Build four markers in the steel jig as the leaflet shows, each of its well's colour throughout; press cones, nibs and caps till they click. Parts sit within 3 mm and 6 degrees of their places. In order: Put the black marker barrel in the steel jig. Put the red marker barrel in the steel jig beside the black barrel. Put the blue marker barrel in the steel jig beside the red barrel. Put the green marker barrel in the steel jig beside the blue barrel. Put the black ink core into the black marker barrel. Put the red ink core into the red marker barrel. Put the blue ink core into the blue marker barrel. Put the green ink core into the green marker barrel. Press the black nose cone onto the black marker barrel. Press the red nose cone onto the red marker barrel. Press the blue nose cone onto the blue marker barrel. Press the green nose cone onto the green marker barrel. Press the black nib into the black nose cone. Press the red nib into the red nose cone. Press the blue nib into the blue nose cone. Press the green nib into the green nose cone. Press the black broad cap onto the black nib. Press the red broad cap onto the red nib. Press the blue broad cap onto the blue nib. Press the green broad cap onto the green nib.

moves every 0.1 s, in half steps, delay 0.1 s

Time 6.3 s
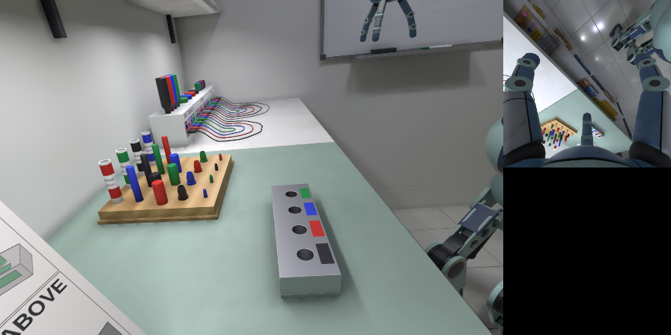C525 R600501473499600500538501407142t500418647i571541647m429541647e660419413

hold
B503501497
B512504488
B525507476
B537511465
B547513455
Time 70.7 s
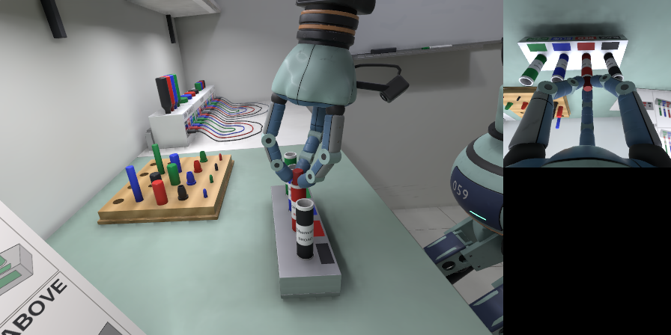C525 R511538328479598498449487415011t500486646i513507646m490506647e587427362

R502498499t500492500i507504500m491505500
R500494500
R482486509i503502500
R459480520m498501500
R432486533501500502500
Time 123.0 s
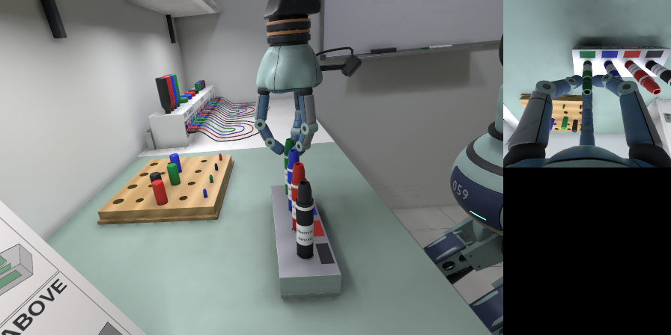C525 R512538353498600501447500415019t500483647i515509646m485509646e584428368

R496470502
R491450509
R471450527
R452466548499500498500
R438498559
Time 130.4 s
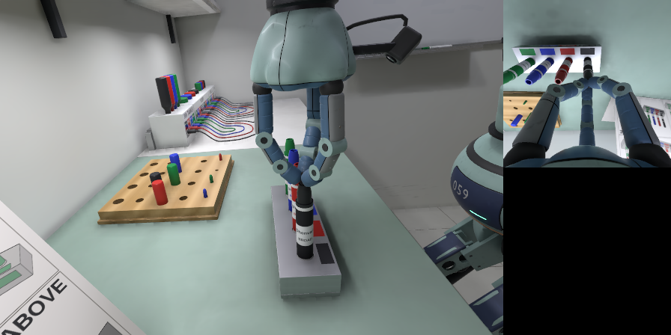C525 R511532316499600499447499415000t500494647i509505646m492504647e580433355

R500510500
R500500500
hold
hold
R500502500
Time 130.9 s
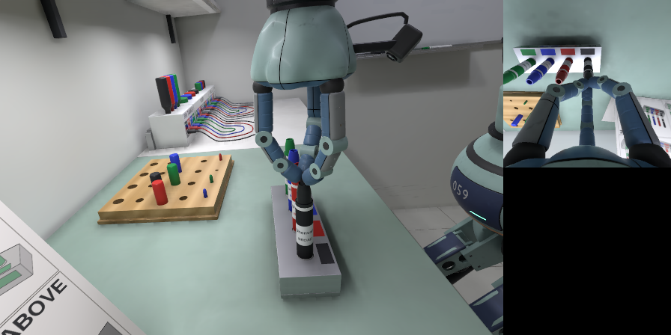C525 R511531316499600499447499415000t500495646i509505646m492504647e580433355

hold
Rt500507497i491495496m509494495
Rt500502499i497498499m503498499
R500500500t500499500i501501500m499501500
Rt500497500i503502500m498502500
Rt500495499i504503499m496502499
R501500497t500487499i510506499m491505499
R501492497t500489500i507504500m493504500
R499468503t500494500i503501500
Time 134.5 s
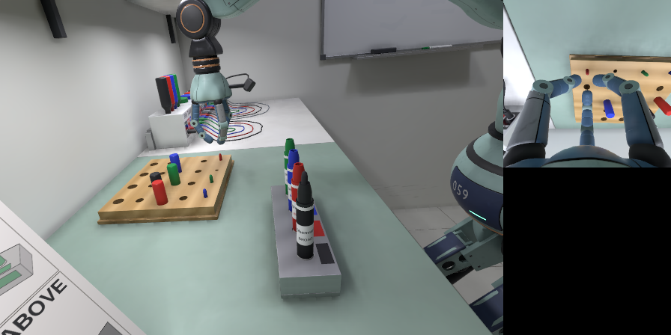C525 R475548405500600500448500415022t500481646i516509646m484510646e555456388

R499546498499500498500
R500548500t500504500i497498500m504497500
R500536500t500504500i497498500m504497500
R502520499t500504500i497498500m504497500
Rt500504500i496498500m504498500
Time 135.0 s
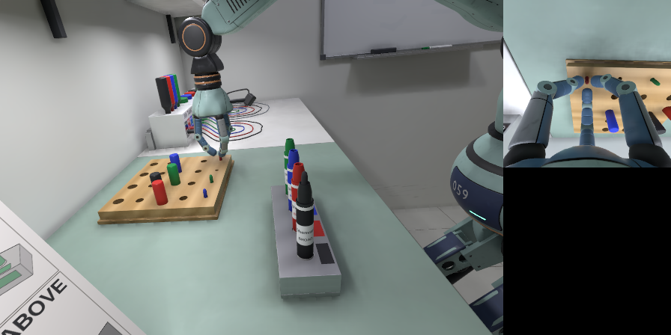C525 R475557405500600500448500415012t500486646i513507646m488507647e553460388

Rt500504500i496498500m505498500
Rt500504500i496498500m505498500
Rt500504500i496498500m503498500
R500496500t500502499i497498499m503498498
R500480500t500505497i493496496m508495495
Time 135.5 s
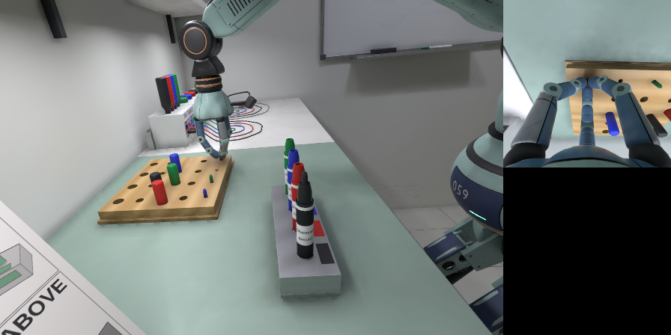C525 R475557405500600500448500415003t500491647i509505647m492505648e553460388

R503460496t500508495i489494493m512493492
R514452473t500507496i491495494m509494494
R526456445t500505497i493496495m507496495
R535460425
R538462415m508496495
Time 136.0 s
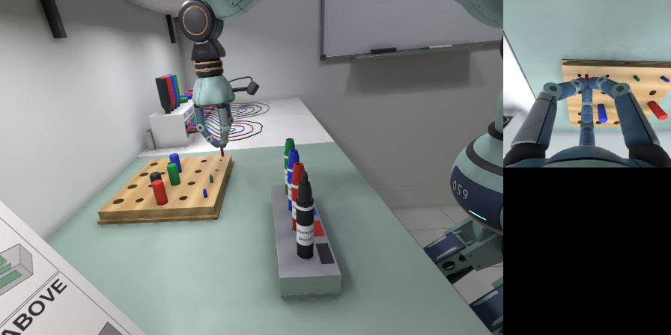C525 R478548399500600500447500415001t500491646i508505646m493504646e557453385

R540464414t500506497i492495495m509495495
R542464413t500507496i491495494m510494494
R541464415i490495494
R540464414
R542464413
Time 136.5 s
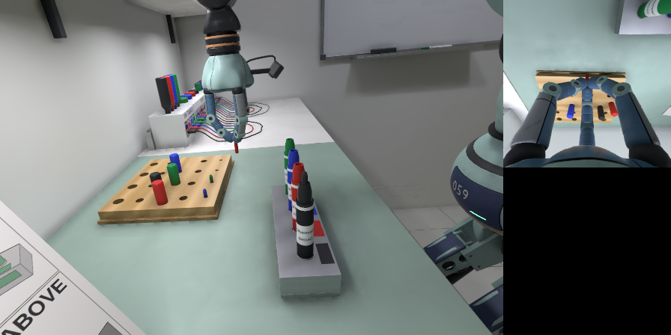C525 R489538375500600500448500415001t500492646i508504646m493504646e568440375

R542464413
R540464414
R540464414
R540466414500500500500
R542464413
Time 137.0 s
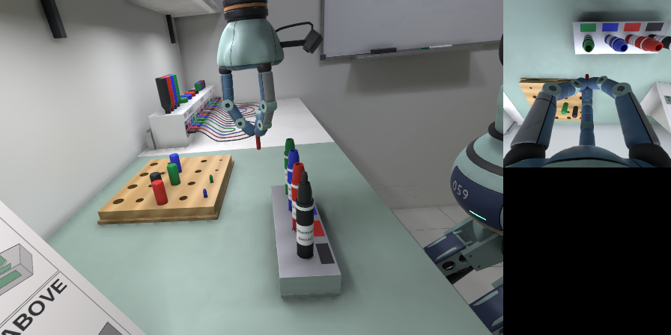C525 R500528351500600500447500415001t500492646i508505646m493504646e579432367

R539466416
R536470423
R528480439
R518492460
R508500480
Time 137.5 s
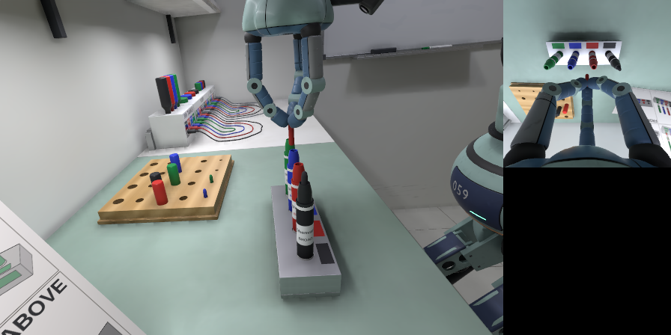C525 R511520330499600501447500415001t500492646i508505646m493504646e586428362

R502504495
hold
hold
hold
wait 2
R500516500
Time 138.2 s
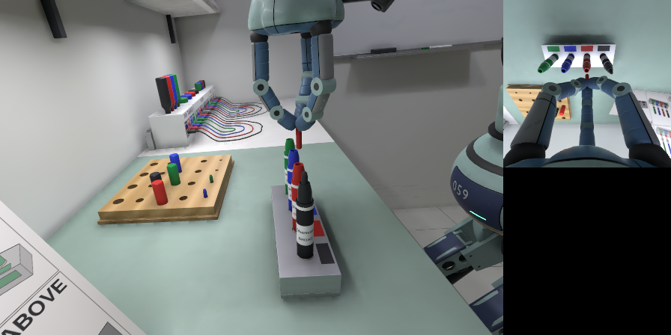C525 R512520327500600500447500415001t500492646i508505646m493504646e586428361

R499528503
R499526503
R500516500
R500514500
R500516500
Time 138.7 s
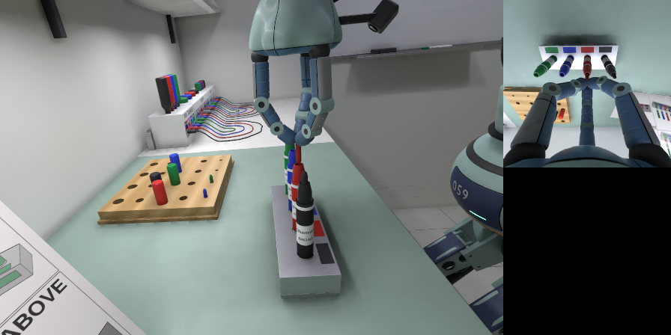C525 R512525328500600500447500415001t500492646i508505646m493504646e584429361

R500520500
R502524499
R502524499
R500522500
R500518500
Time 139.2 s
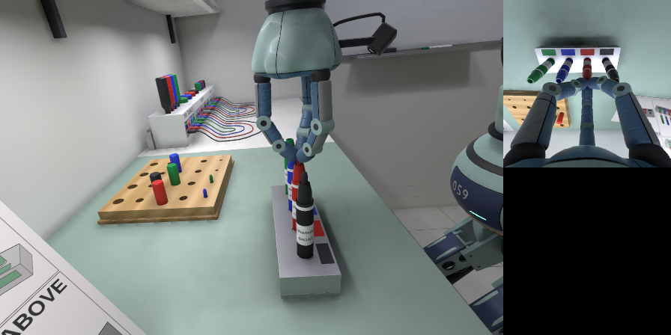C525 R512531328500600500447500415001t500492646i508505646m493504646e582430360

R500520500i491494495
R500520500
R500516500
R500508500
R500500500
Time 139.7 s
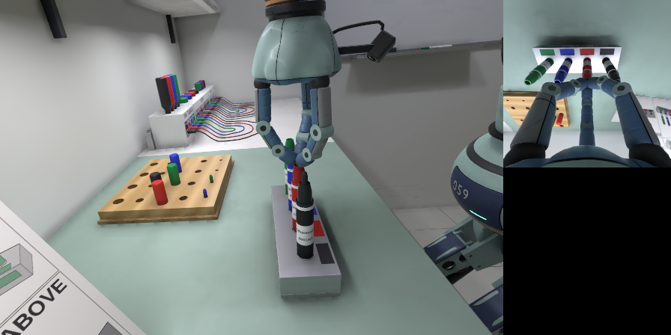C525 R511532328499600500447499415001t500492645i508504645m494504646e582431360

R502500499
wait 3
R500502500t500504498i495497497m505497497
R500500500t500501500i499500500m501500500
Rt500498500i502501500m498501500
Rt500496500i504502500m497502500
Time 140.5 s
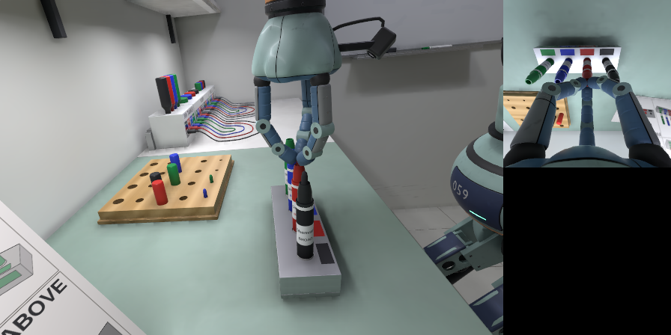C525 R512531328500600500447500415002t500491646i509505646m493504646e582430360

R500500500t500491500i507504500m492505500
R500494500t500491500i507504500m491505500
R496472502t500495501i504503501m494504501
R488456508
R467468527
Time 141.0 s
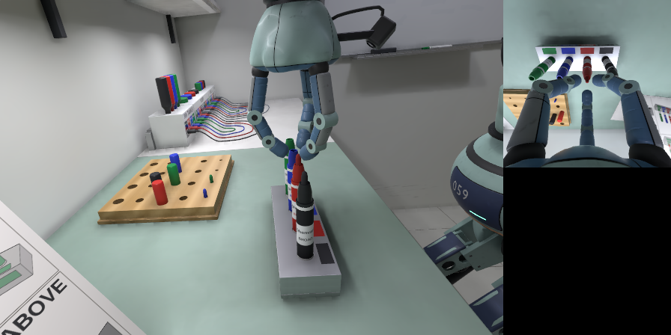C525 R511527328500600500447500415021t500481646i516509646m484509646e583430360

R445494547
R431520556
R431538556
R433546555
R434548557
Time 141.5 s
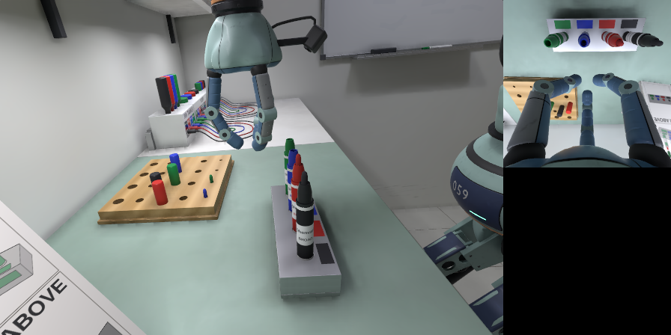C525 R495530341501600500447500415022t500481647i516509647m484510647e575435363

R434546557
R433546555
R436544551
R441542549
R458536536
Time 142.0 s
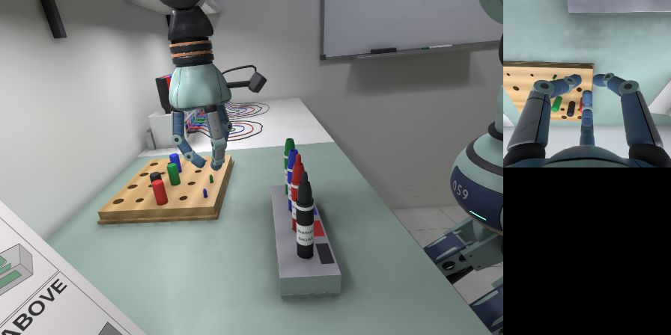C525 R478542356501600500448500415022t500481647i516509647m484510647e560450366

R475528521
R488516508
R496508502
hold
hold
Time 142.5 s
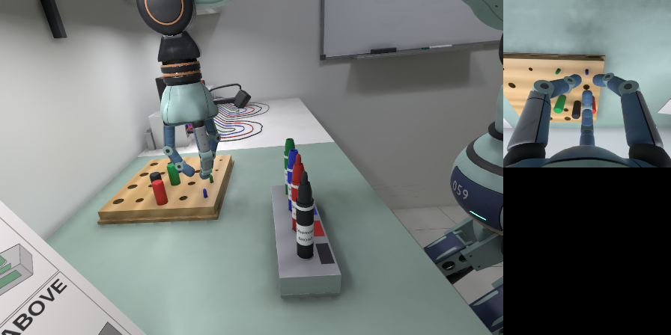C525 R472548360500600500447500415022t500481647i516509647m484510647e554457368

R500500500
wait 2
R500524500t500506500i496497500m505497500
R500546500
R498548501t500506500i495497500m505497500
R498534501t500506500i495498500m505497500
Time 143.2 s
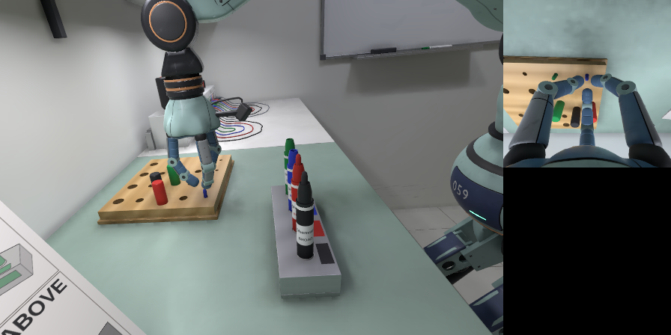C525 R472554360500600500447500415013t500487647i513507647m487508647e553459368

R500520500t500505500i495498500m505497500
Rt500506500i495497500m505497500
Rt500505499i495497499m506496499
Rt500503498i496498497m505497497
Rt500506496i492495495m509495494
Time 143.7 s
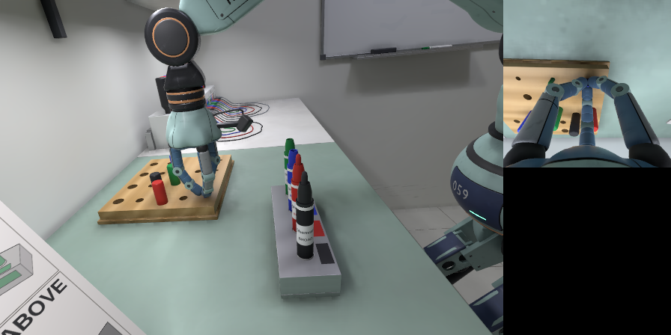C525 R472558360500600500447500415003t500492648i509505648m492505648e552461368

R500496500t500509494i488493492m512493491
R500478500
R504458498m511494493
R523446489t500508496i489494493
R545444478
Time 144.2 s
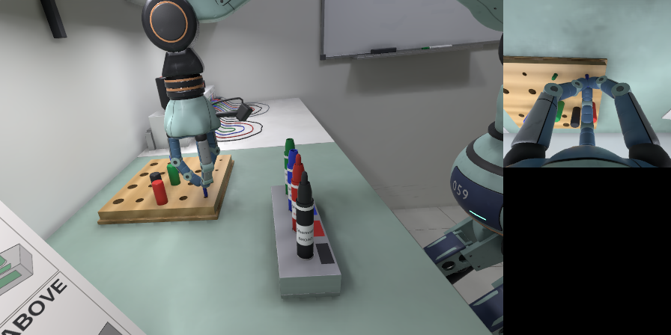C525 R473553360500600500447500415001t500493646i508505646m493504647e553458368

R558442469
R567442465
R572442465
R574442464
R571442463
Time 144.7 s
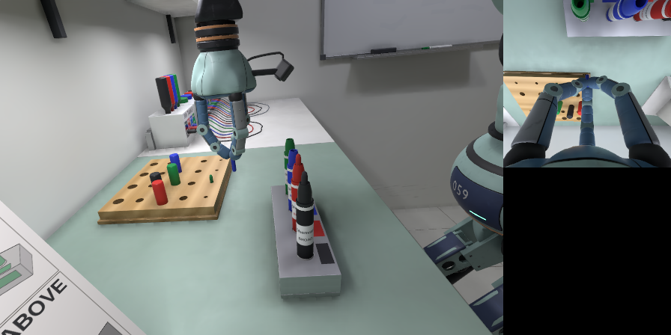C525 R489537352499600500447500415001t500493646i508504646m493504647e568441366

R571442463
R567444465
R563450469
R549464476
R533480482
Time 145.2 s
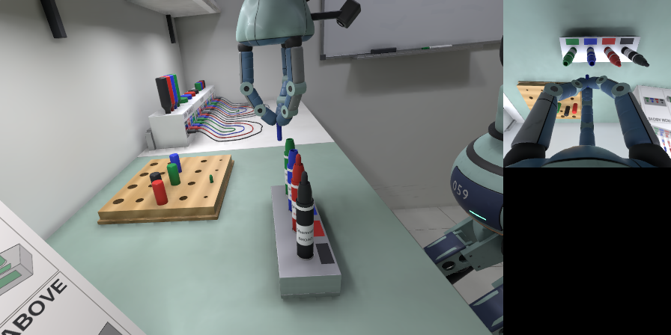C525 R509521342499600500447500415001t500493646i508504646m493504647e585428366

R517496489
hold
R500502500499500498500
hold
hold
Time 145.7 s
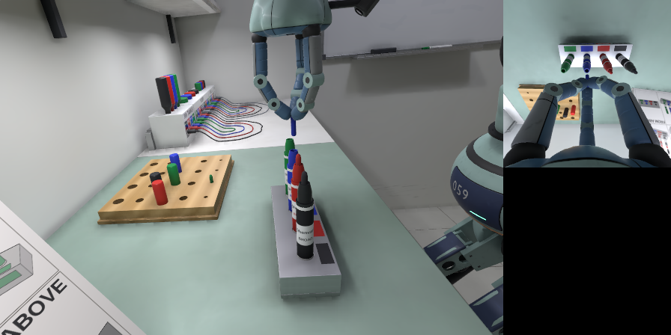C525 R512520340500600500447500415001t500493646i508504646m493504647e588426366

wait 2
R501516502
R501528502
R498526501
R498518501
R500516500
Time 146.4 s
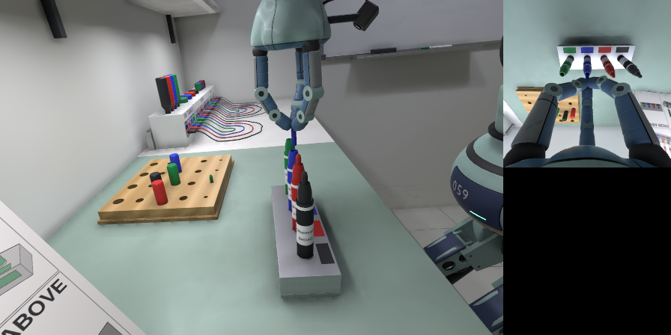C525 R512524340500600500447500415001t500493646i508504646m493504647e587427366

R502516499
R502520499
R500522500
R498522501
R500522500
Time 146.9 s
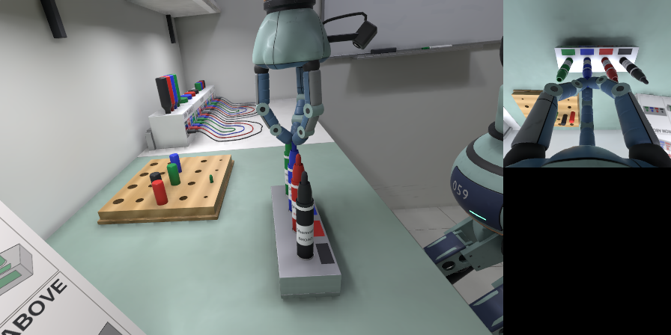C525 R512530340500600500447500415001t500493646i508504646m493504647e585428365

R500520500
R502520499
R502520499500500500500i489495494
R500516500
R500506500
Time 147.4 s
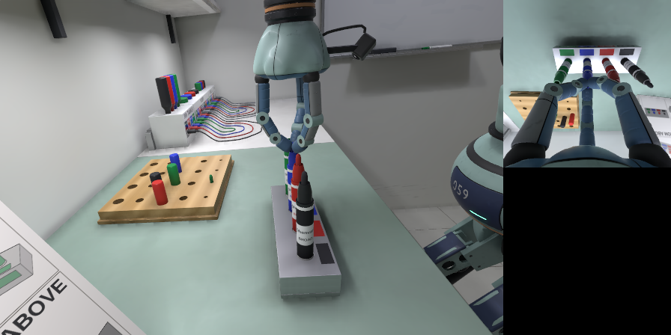C525 R512532340499600499447499415001t500493646i508505646m493505646e584428365

R500500500
R500500500
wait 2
R502500499t500504498i494497497m506496497
Rt500499500i499500500m501500500
R500500500t500498500i502501500m498501500
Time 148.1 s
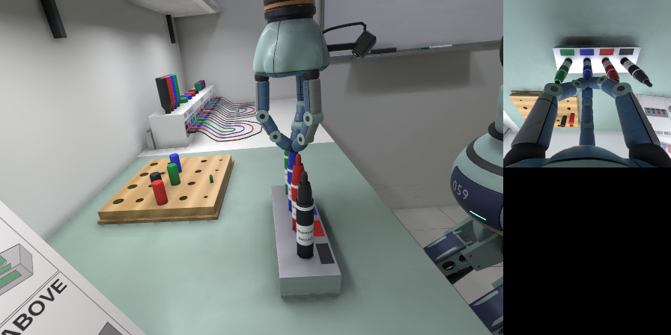C525 R512531340500600500447499415002t500493646i509505646m492505647e585428365

Rt500496500i504502500m497502500
R500498500t500490500i508505500m492505500
R498492501i508505500
R495472503i504502500m495503500
R489456510m498501500
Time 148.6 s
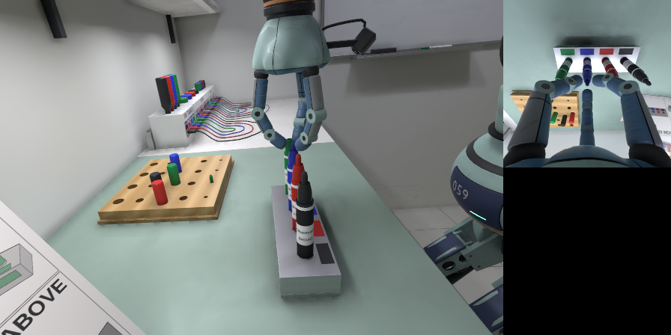C525 R512530340500600500447500415020t500482646i516510646m485509647e585428365

R468468529
R444494550
R433522559
R433540559
R435546558
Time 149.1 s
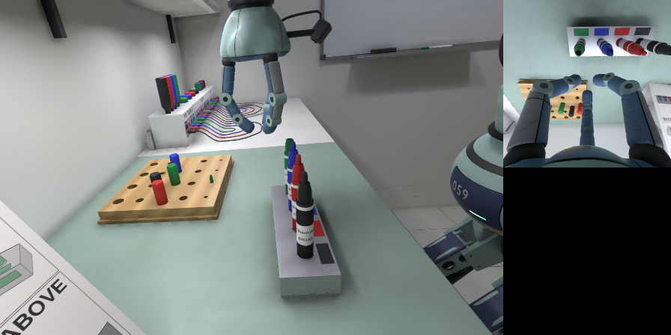C525 R501526350500600499447500415022t500481646i517509646m484510647e580431367

R435546558
R434546561
R435546558
R439544557
R443542552
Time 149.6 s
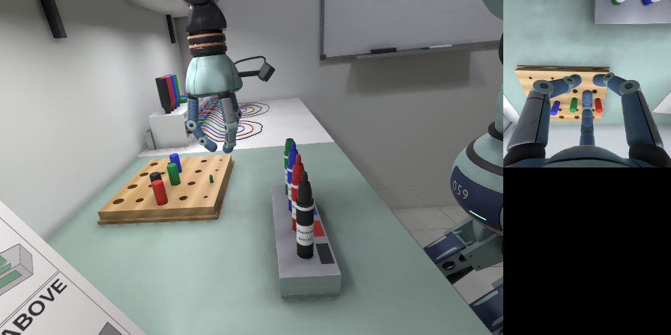C525 R482540368501600499447500415022t500481646i517509646m484510647e563444371

R457536539
R472528525
R487516511
R496508502
hold
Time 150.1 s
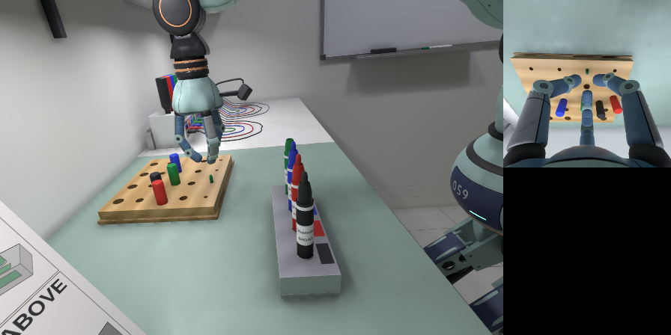C525 R473547375500600500447500415022t500481646i517509646m484510647e555455375

hold
R500500500
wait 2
R500516500t500505500i497498500m504497500
R500532500
R500538500t500505500i496498500m505497500
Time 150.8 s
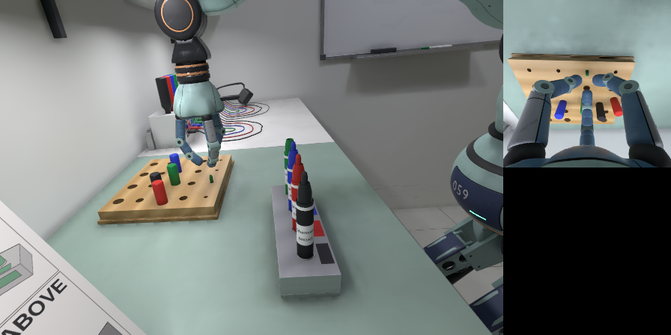C525 R473550375500600500447500415018t500484647i515508646m485509647e554456375

R500536500t500505500i496498500m505497500
R502528499t500505500i496498500m505497500
R502520499t500505500i496498500m505497499
Rt500505500i496498500m505497499
R500502500t500505500i496498500m505497500
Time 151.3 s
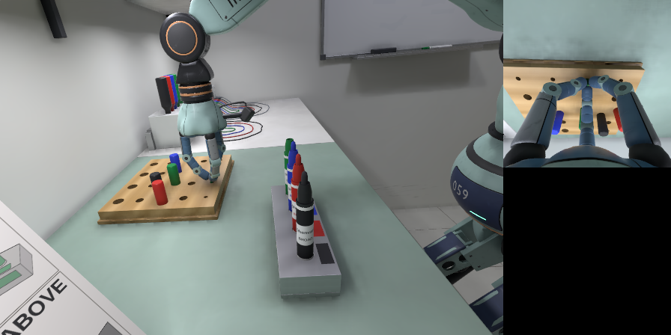C525 R473558375500600500447500415004t500491647i510506646m492504647e552459375

Rt500502498i497499498m503498498
Rt500505496i493496495m507496495
Rt500508495i489494493m511494492
R500498500i490494494
R500478500
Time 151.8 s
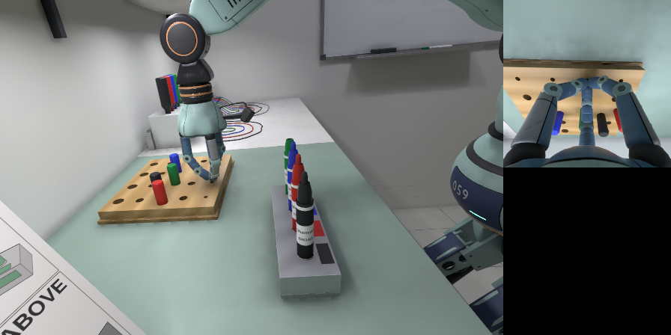C525 R473558375500600500447500415001t500492646i509505646m494503646e552459375

R504458498
R522446487
R543444474501500497500
R558442467
R566442461
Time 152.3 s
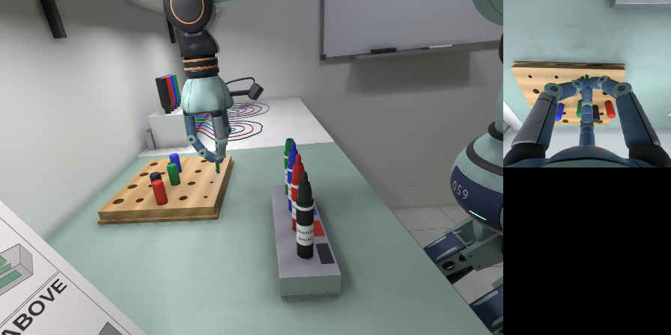C525 R480545371500600500447500415000t500493646i509505646m494503646e558451374

R571442459
R571442459
R569442460
R569442460
R567444460
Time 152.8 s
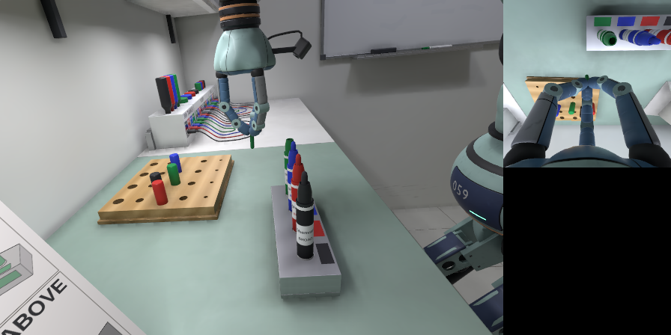C525 R499530360500600500447500415000t500493646i509505646m494503646e576434370

R562450463
R549464472
R533480482
R515494490
R505502496
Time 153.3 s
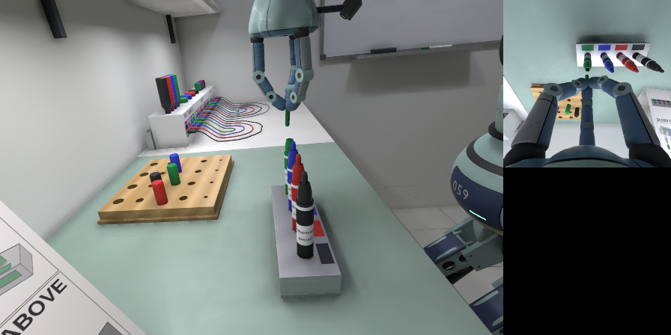C525 R512520353500600500447500415000t500493646i509505646m494503646e590425370

hold
hold
hold
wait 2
R501516502
R501528502499500503500
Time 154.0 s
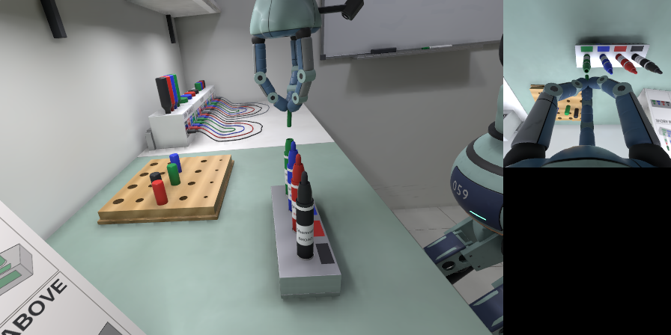C525 R512521352501600500447500415000t500493646i509505646m494503646e590425370

R501526502
R500518500
R500514500
R500516500
R500520500
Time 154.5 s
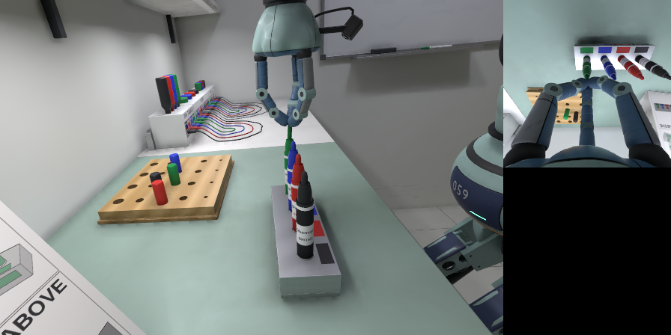C525 R512527353500600500447499415000t500493646i509505646m494503646e589425370

R500524500
R500524500
R500522500
R500518500t500505497i494495496m506497496
R500522500i493495496m507497497
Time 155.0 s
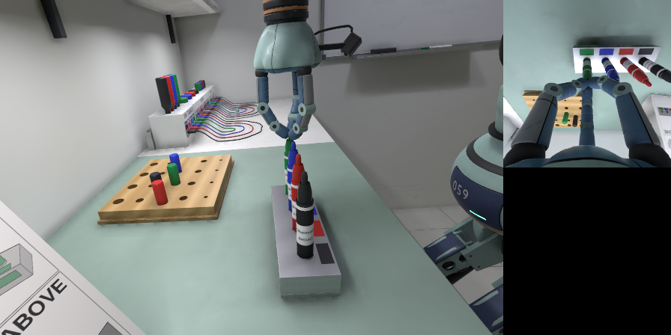C525 R512531352499600500447499415000t500493646i509505646m494503646e587427369

Rt500506497i492494496m508496496
Rt500507496i490494495m510494494
R503508501t500507497
R503500501
R500500500
hold
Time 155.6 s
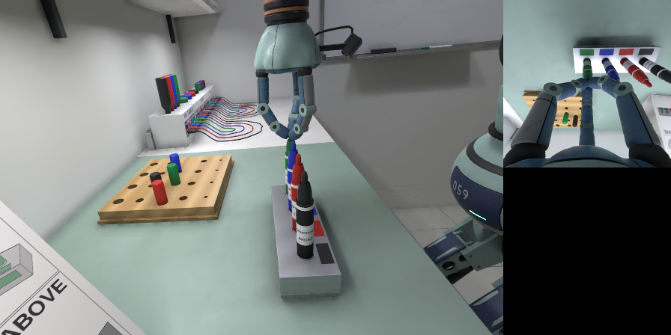C525 R513531353499600500447499415001t500493646i509505645m494503645e587427369

hold
R500502500t500506497i493496496m508496496
R500500500t500502499i497499499m503499499
Rt500499500i501500500m499500500
Rt500497500i503501500m497501500
R499500498t500495500i504502500m496502500
R497494499t500482500i515509500m485509500
R487472502501494502500t500484500i512507500
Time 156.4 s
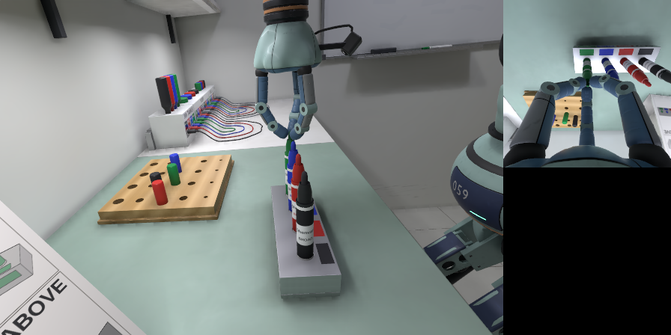C525 R512531352500600500447500415007t500489646i512506646m491505646e587427369

R474454506501486502500t500490500i507505500m490506500
R444464514502478504500i502501501m496503501
R417486521502472504500
R406510521503468505500
R409524520504466507500
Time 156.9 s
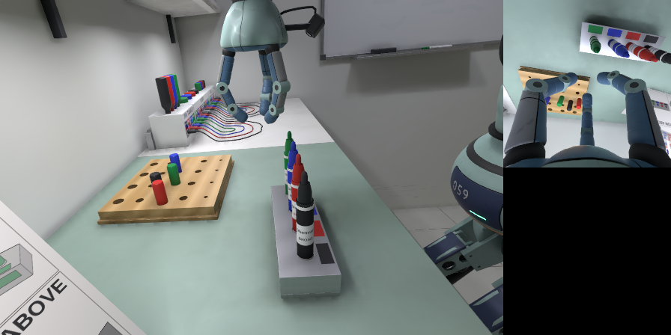C525 R501524355497600501461500408036t500474646i523513647m478513647e582430369

R417532521504464507500
R418536520502464508500
R418538520502464508500
R418540518504464507500
R414544520504464507500
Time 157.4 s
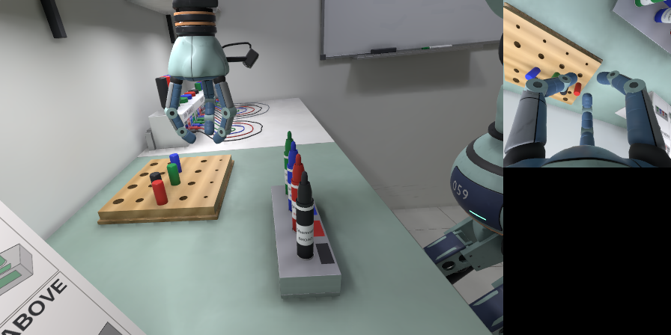C525 R475533361491600501497501400036t500474646i523513647m478513647e565443369

R410546521502466508500
R410546521502472508500
R414542520501480506500
R435536514500490504500
R457530508
